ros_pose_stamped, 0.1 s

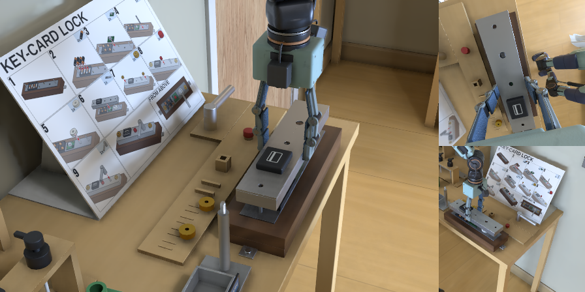R 369 -244 103, -1 0 -100, -98 20 1, 65. Base. Camera 282 591 668, 19 -80 -56, -98 -21 -3
pose: {position: {x: 0.3694, y: -0.2441, z: 0.1027}, orientation: {x: 0.633, y: -0.774, z: -0.005, w: 0.002}}
gripper: {position: 0.0648}
base: {forward: 0.0000, left: 0.0000, turn_left: 0.000}

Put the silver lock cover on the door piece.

pose: {position: {x: 0.3697, y: -0.2444, z: 0.0997}, orientation: {x: 0.633, y: -0.774, z: -0.004, w: 0.002}}
gripper: {position: 0.0567}
